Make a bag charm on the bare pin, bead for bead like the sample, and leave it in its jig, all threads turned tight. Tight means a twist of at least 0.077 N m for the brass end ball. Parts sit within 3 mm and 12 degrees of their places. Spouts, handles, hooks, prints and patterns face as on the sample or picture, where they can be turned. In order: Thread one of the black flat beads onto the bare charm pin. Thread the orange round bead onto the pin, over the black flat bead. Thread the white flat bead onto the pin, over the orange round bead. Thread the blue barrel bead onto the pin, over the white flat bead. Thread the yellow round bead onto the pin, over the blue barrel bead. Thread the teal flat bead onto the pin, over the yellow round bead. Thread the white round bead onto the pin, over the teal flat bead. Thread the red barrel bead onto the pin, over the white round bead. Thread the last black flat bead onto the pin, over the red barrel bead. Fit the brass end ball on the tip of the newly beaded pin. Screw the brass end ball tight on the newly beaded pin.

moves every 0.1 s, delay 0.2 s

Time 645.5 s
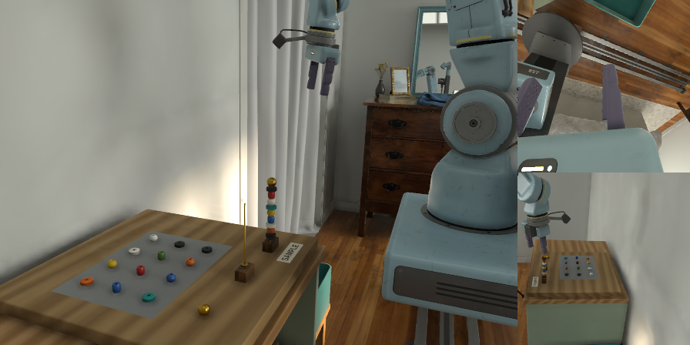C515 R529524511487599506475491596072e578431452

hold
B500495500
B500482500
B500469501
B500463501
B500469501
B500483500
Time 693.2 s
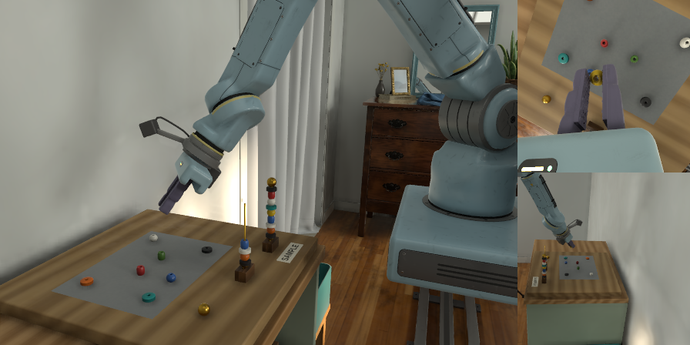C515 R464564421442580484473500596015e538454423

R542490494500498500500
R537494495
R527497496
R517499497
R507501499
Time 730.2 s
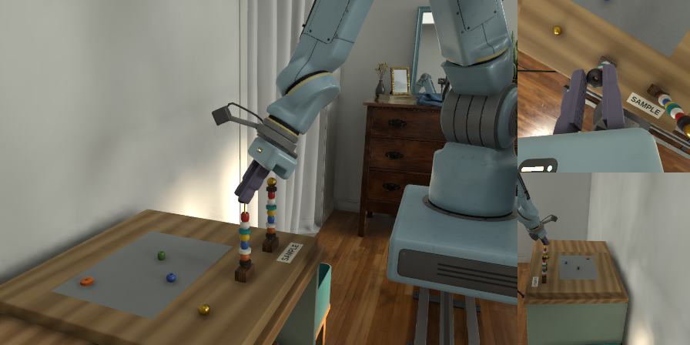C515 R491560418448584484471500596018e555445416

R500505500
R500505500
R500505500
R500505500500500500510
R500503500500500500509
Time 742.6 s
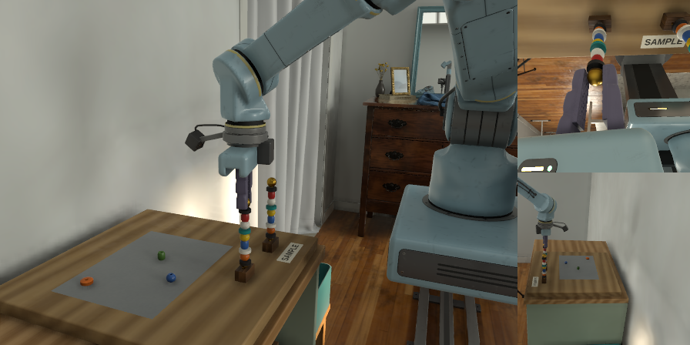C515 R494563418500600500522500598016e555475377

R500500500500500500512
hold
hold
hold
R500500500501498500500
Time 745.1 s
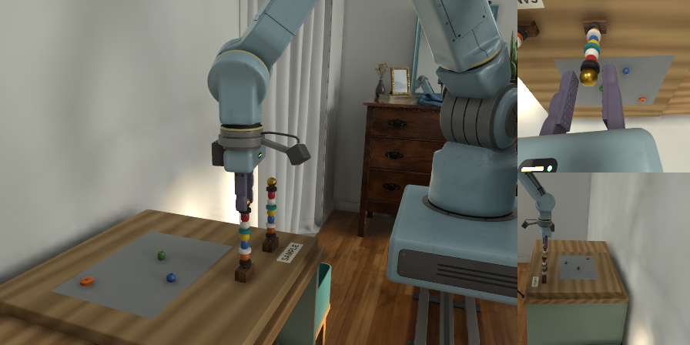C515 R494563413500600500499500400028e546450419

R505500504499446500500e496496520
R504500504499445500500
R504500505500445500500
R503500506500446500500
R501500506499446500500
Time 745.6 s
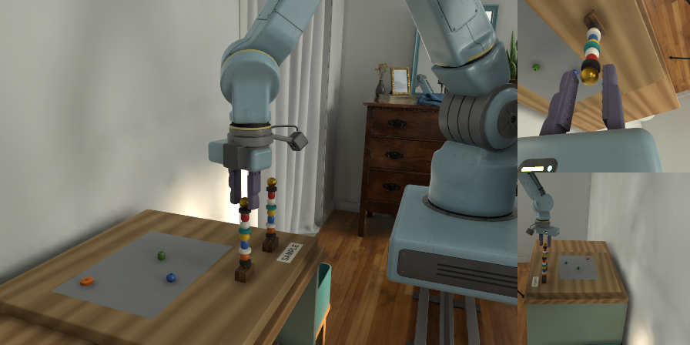C515 R496563414500600500585500448028e544447429

R500500507499445500500
R499500507500446500500
R498500506500445500500
R496500505499446500500
R495500504499446499500e493504518
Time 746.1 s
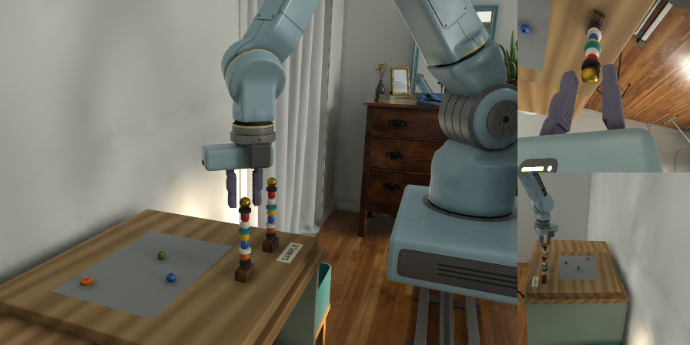C515 R497563418500600501588500547028e541448441

R495500503500446499500
R495500502500447500500
R495500502499456500500
R496500500499467500500
R498501499500482500500
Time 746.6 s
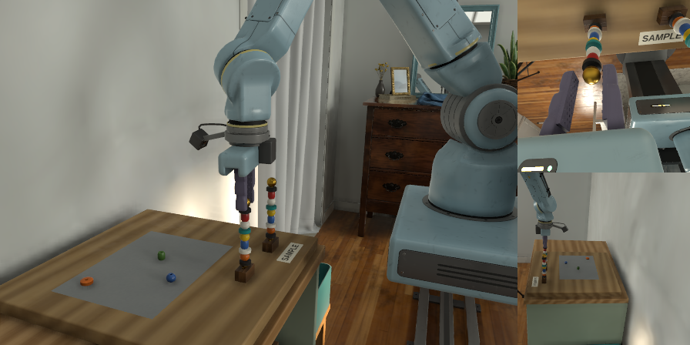C515 R494563420500600501508499600028e537450451

R499500500
hold
hold
R501500498
R501500497500500500483
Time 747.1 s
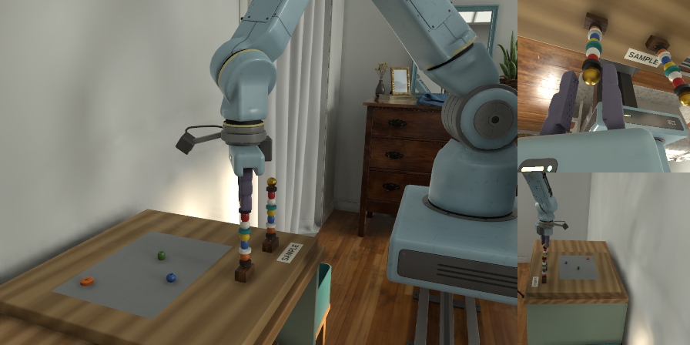C515 R493563420500600501485499599028e536451453

hold
hold
hold
hold
hold
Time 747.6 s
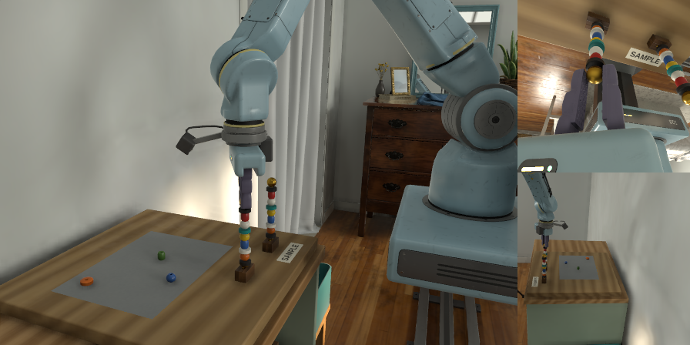C515 R493563419500600501485499599017e536451452

R500501500500502500490
R501501500500513500500
R502500499500526500500
R503500498500539500500
R504501498500550500500
R503500498500554500500
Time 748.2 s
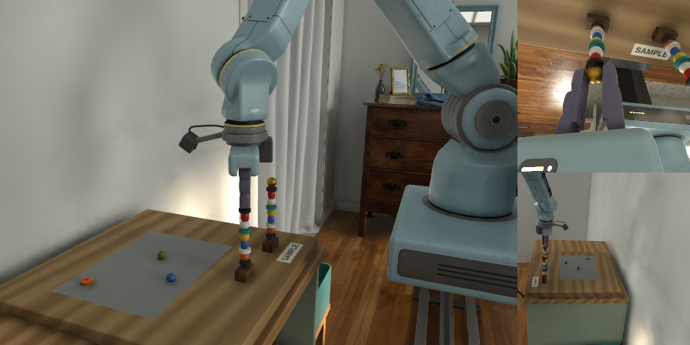C515 R494563419500600500513500599016e538450449

R503500497500556500500e508496478
R502500497501555500500
R502500496501555500500
R501500496501556500500
R501500496501555500500
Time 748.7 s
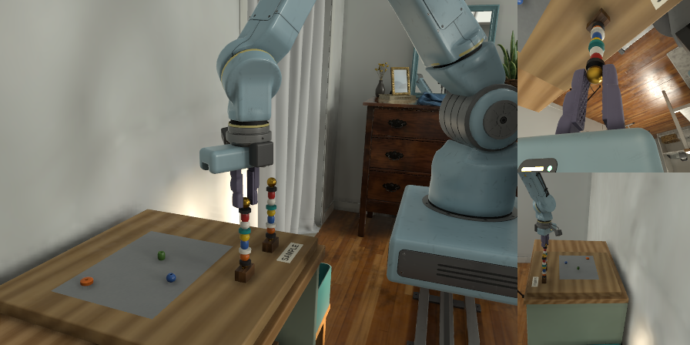C515 R495563417500600500591500541016e542448438

R500500496501556500500
R499500497500555500500
R498500497500555500500
R497500497501555499500e504503476
R497501497501555499500
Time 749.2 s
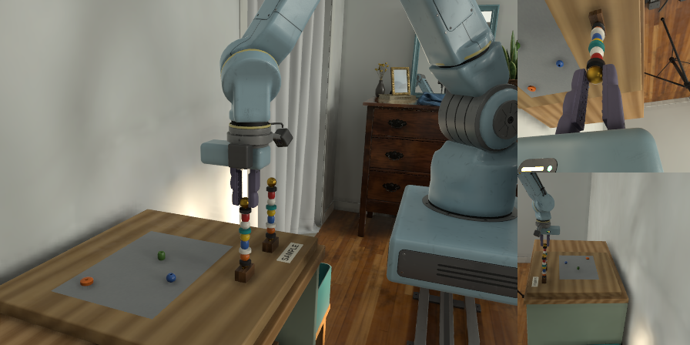C515 R495563415500600500581500442016e545448428

R497501498501555500500
R496500500500555500500
R496500500500554500500
R496501501501555500500
R497501501501555500500e504508476
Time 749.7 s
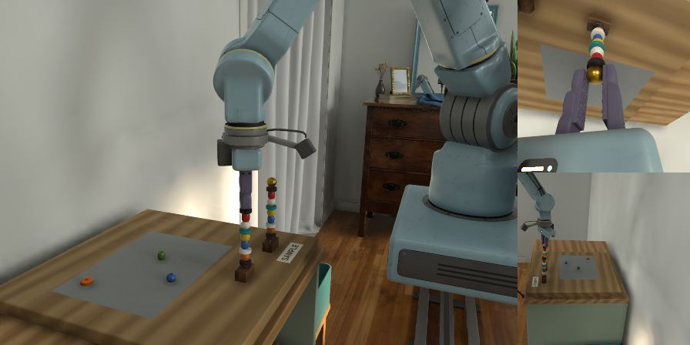C515 R493563415500600500492500400016e547450417

R497501503500556499500
R498501503500555499500
R498501504500555499500
R499501504501555500500e505512474
R500501504501555500500e505514473
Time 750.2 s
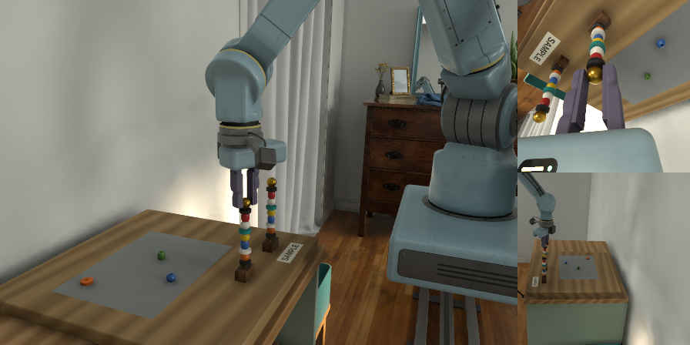C515 R492563416500600500410500457016e549454405

R501501503500556500500e505515474
R502501504500555499500
R503501504500555499500
R503501503500554500500
R503501502501554500500
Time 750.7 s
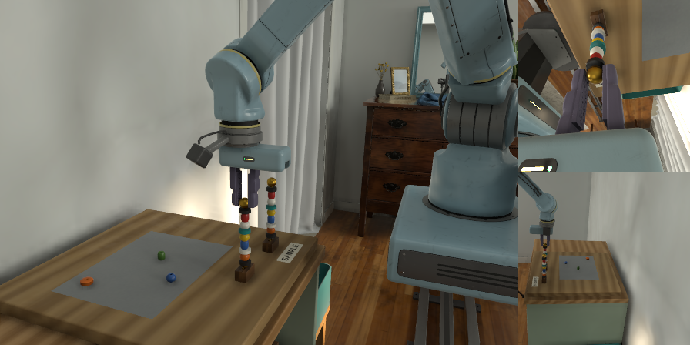C515 R492563418500600500418500557016e552462391

R504501501501555499500
R504501501500554500500
R504501501500545500500
R503501500500533500500
R501501500501518500500
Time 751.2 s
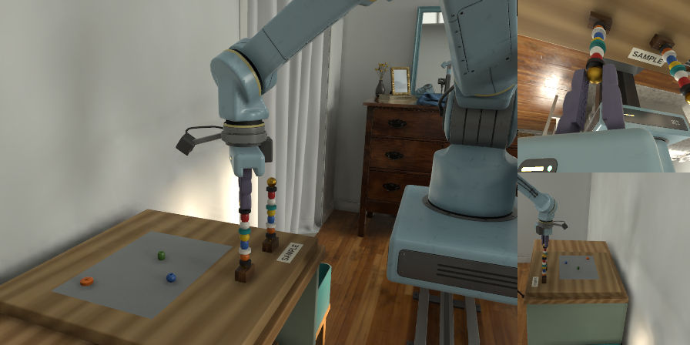C515 R494563418500600500504500600016e554473379

Re500507494
hold
hold
R501501500500500500512
hold
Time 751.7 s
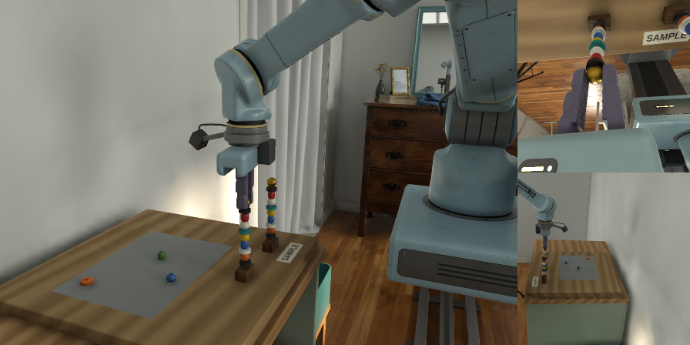C515 R494563418500600500527500596016e555476376

hold
hold
R499500501500497499500
R498500502500487500500
R497500503500474500500
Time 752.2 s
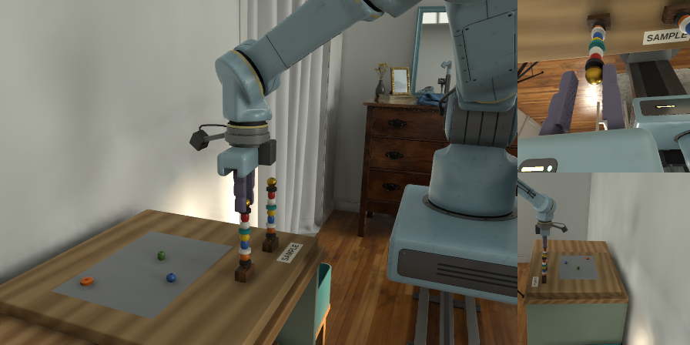C515 R495563418500600500527500596028e555476377

R497499502500459500500
R495500502500448500500
R495500500500444500500
R494500498500443500500
R495499496499444500500
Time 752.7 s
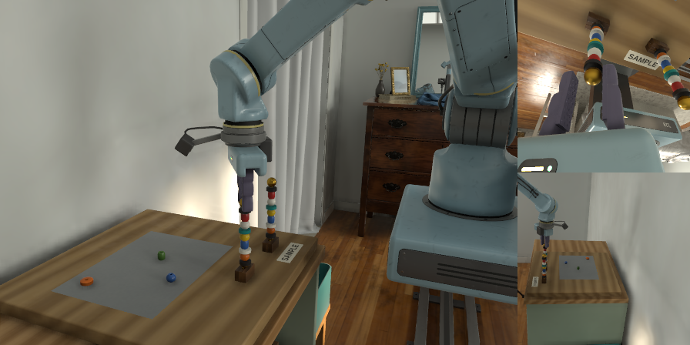C515 R493563419500600500459500591028e552466387

R496499494499443500500
R498499494500442500500
R499500493500443500500
R500500493499443500500e497489521
R502500494499443500500
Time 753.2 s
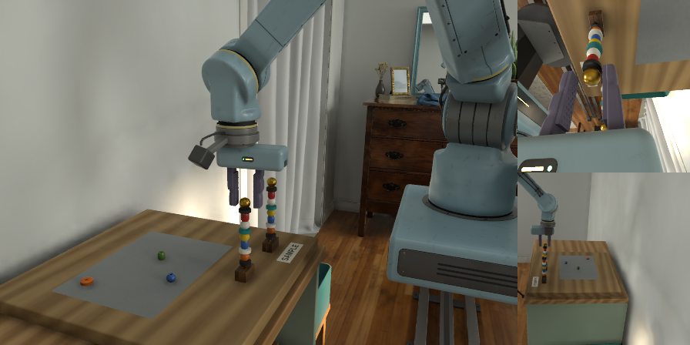C515 R491563417500600501400500507028e549457401

R503500494500443500500
R504500495500443500500
R505500496500443500500
R506500498499443500500
R507500499499442500500
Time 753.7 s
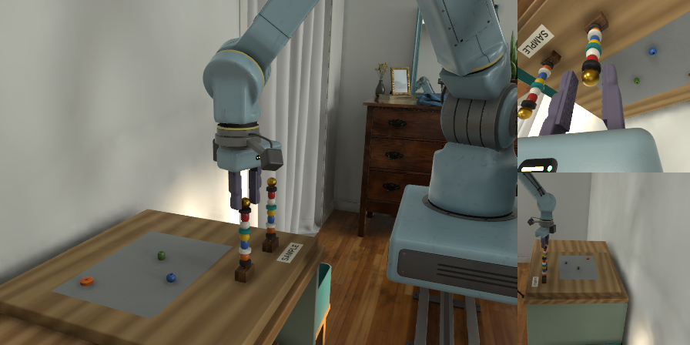C515 R492563414500600500446500416028e547451413

R507500500500443500500
R507500501500443500500
R506500503500443500500e498495518
R505500505499442500500e498496519
R504500505499442500500
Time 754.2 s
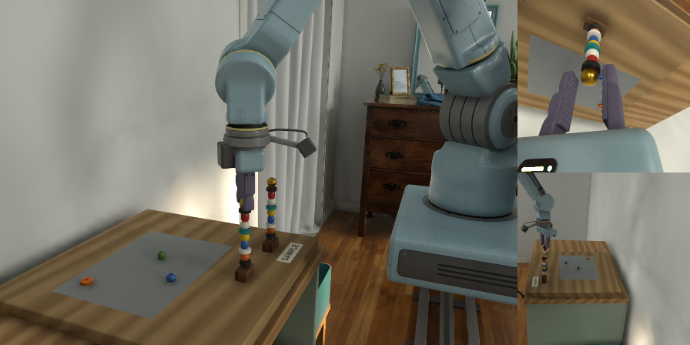C515 R495563414501600500549500413028e545448425

R503500506499443500500
R502500506500443500500
R501500506500443500500
R499500507499442500500
R497500507499444500500
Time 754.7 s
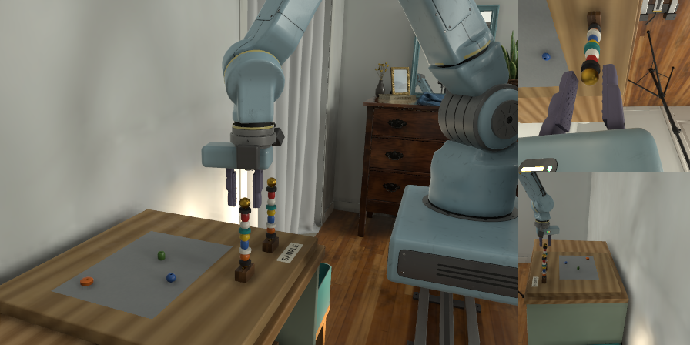C515 R497563416500600501600500504028e543447436

R496500506499443500500
R495500504499442500500e493504519
R495500504499444500500
R496500502500454500500
R496500501500467500500
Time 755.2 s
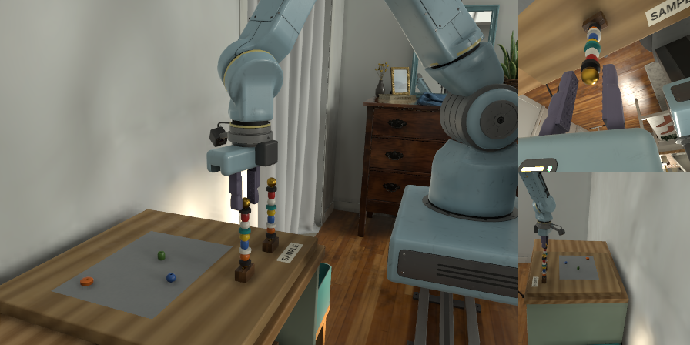C515 R495563420500600500544500590028e539449448

R497500500500482500500
hold
hold
hold
R500500498
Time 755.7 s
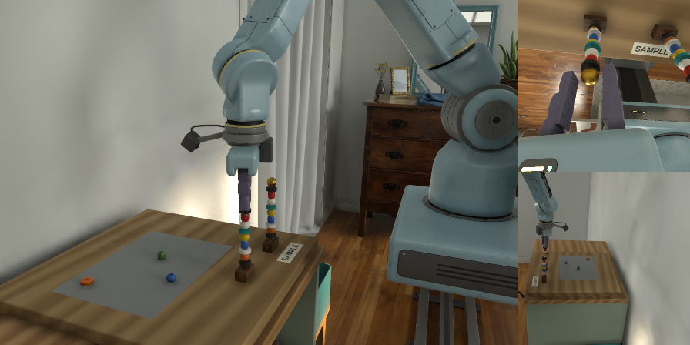C515 R494563420500600500504500600028e537450451

R500500496500500500483
R500500496
hold
hold
hold
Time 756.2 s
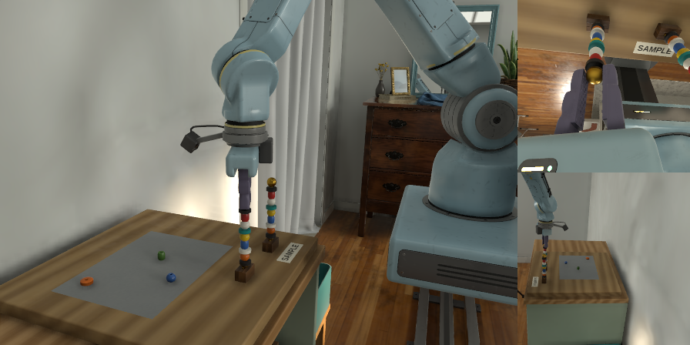C515 R494563419500600500504500600016e537450450

hold
R500500500500500500490
hold
R500500500500502500500
R501500500500513500500
R502500500500526500500
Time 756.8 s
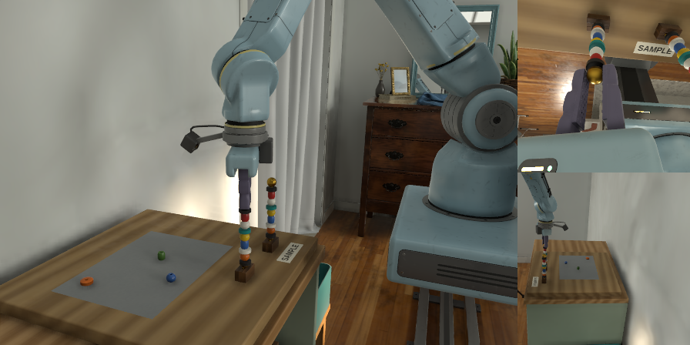C515 R494563419500600500505500600016e537450450

R503500499500539500500
R503500498500550500500
R503500497501555500500
R503500497501556500500
R502500497501556500500
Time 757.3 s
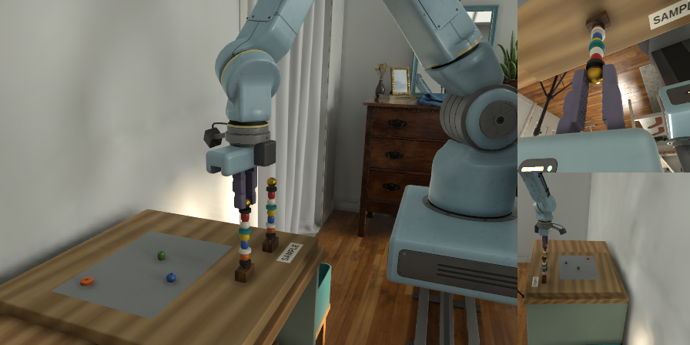C515 R495563418500600500573500569016e540449443

R501500496501555500500e506498477
R500500496500555499500e506499477
R500500496500556500500
R499500496501555500500
R498500496501555499500
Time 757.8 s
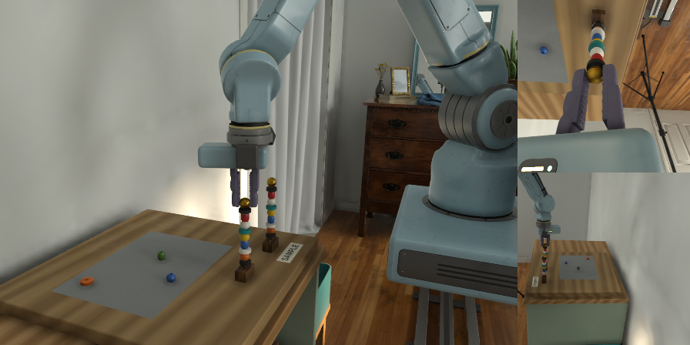C515 R495563416500600500596500472016e543448432

R497500497500555499500
R497500498500556500500
R497500498501556500500
R497500499501554499500
R496500500500555499500
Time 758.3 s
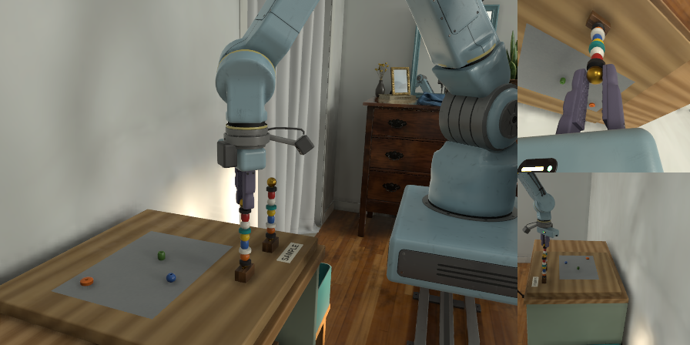C515 R494563414500600500523500403016e546449422

R496501501500555500500e504507476
R497501502501555500500
R497500502501555500500
R497500503501556499500
R498501504500555499500
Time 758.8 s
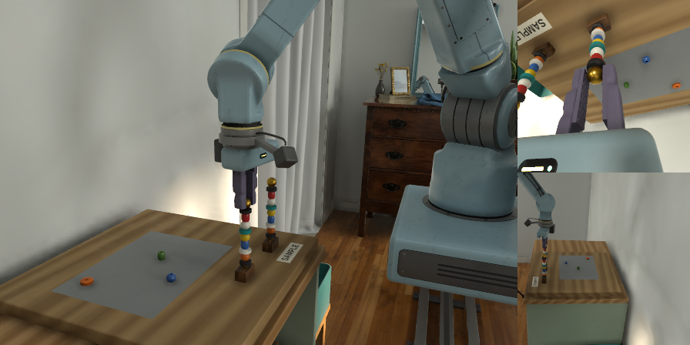C515 R492563415500600500428500430016e548452410

R500501504500554500500
R501501504501555500500
R501501504501555499500
R501501504500555499500e504517473
R502501504500556500500
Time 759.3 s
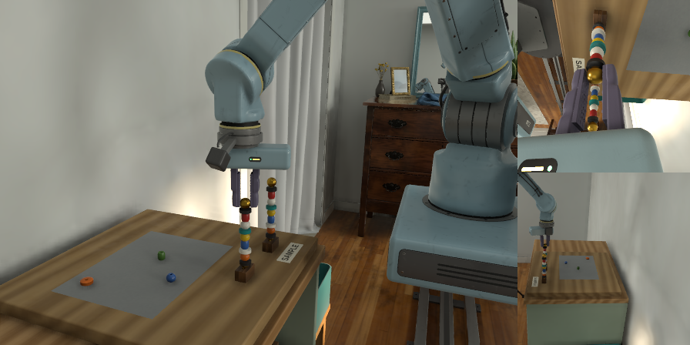C515 R492563417500600500404500526016e551458398

R503501502500555500500
R503501502500554500500
R504501502500555499500
R504501501501555499500
R504501500501553500500
